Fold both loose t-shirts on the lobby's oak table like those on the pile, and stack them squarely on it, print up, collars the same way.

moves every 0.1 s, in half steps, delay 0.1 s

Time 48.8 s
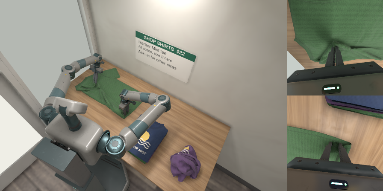C551 R471827459500600500446500416030e540732418 L386819543482591462591500458005e355740496

hold
R501498497500500500496
hold
R499500496
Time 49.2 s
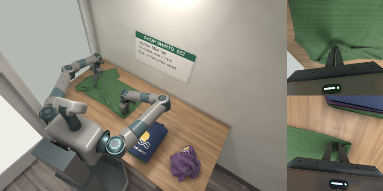C551 R471827459500600500446500416023e540732418 L386819543482591462591500458005e355740496

hold
R499500496500500500495
hold
R500498496500500500497
hold
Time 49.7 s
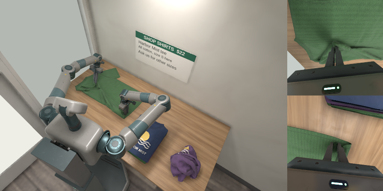C551 R471827458500600500446500416015e540732418 L386819543482591462591500458005e355740496

R499498496500500500495
hold
R499500498500500500495
R501500497500500500495
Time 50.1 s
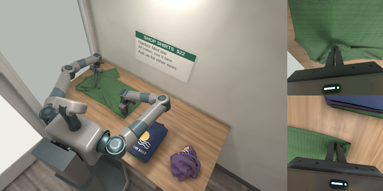C551 R470827458500600500446500416005e540732418 L386819543482591462591500458005e355740496

hold
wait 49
R499492496
R497484493
R496472489e498476501
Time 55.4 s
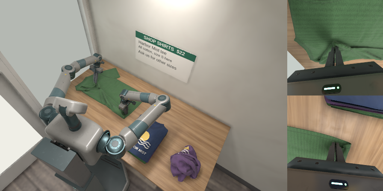C551 R470827458500600499446500416005e540732418 L386819543482591462591500458005e355740496

R494462485e503472497
R492454484
R491454482
R492458484
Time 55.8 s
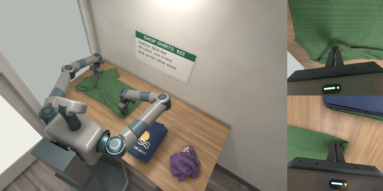C551 R470822457500600500446500416005e540728418 L386819543482591462591500458005e355739496

R495468487
R498480490
hold
hold
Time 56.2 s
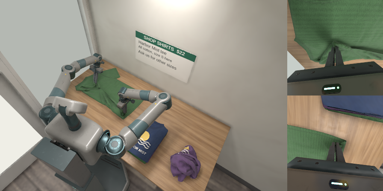C551 R469817455500600500446500416005e541725417 L386819543482591462591500458005e355739496

hold
R499498498
hold
L500496496
L496492491502500499500
R500498494 L494486485
R499496492 L489476476506500498500
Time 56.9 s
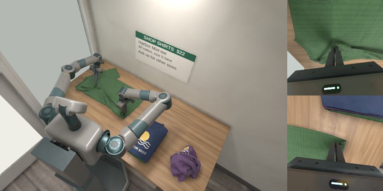C551 R468816455500600500446500416005e541725417 L386819543482591462591500458005e355739496

R498494488 L483468466506500498500
R494492485 L477456455509500495500
R494490483 L473448446511500494500
R493490481 L470442438511500494500
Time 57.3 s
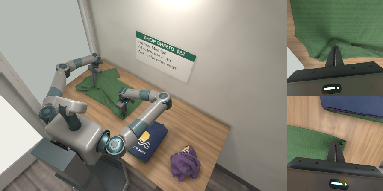C551 R468816453500600500446500416005e541724417 L384815539483592465590501457005e344735496

R495490481502502499500 L469438435511498494500
R494490479 L468436433511498494500
R495490481500502500500 L466434434511500494500
R495490481 L467436435511500494500
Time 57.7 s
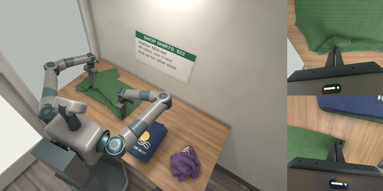C551 R467815451500600500445500416005e541723416 L379807530486595471591501458005e326728491

R495492481 L468440437511500494500
R496492482 L473446444511500494500
R496494484 L477452451509500495500
R498494488 L483464461
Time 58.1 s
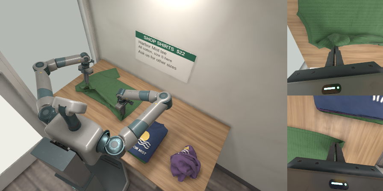C551 R466813448500600500445500417005e541723416 L374796520489597478591501458005e311724485

R498496490 L488472473503500497500
L494484483
hold
hold
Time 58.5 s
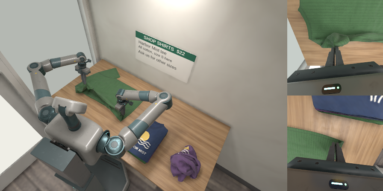C551 R466813447500600500445500417005e541722416 L371792515491598481591500458005e305722482

hold
hold
hold
hold
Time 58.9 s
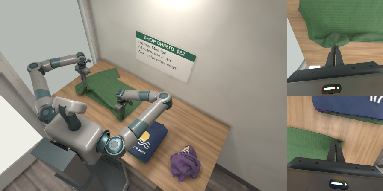C551 R466813447500600500445500417005e541722416 L371791515491598481591500458005e305722482

hold
B492501500
B477503500
B462505499
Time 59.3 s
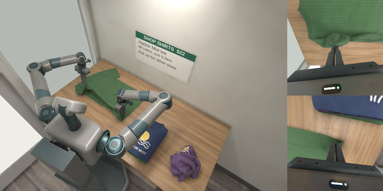C551 R465813446500600499445500417005e541722415 L371792514491598481591500458005e304722481

B453506499
B451506499
B457505500
R504504505500502500500 B471504500
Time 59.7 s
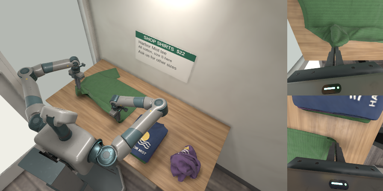C551 R455812429500600500445500417005e531722399 L360791497492598481591500458005e294722465

R507504508 B488502500
hold
hold
L500496496
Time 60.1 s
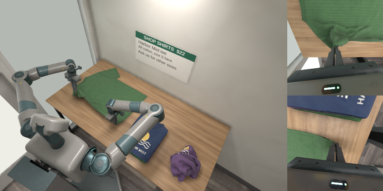C551 R451813424500600500444500417005e527723393 L357792492492598481591500458005e291722459

hold
hold
hold
hold
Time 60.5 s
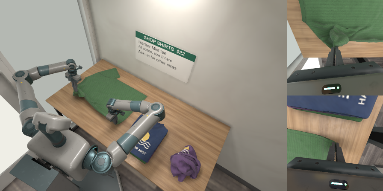C551 R451812423500600500444500417005e527722393 L357791492491598481590500457005e291722459

hold
hold
hold
hold
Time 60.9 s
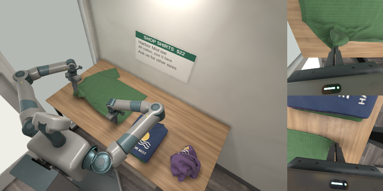C551 R451813424500600500444500417005e527722393 L357791492491598481591500457005e291722459

hold
hold
hold
hold
R500500496 L499502492
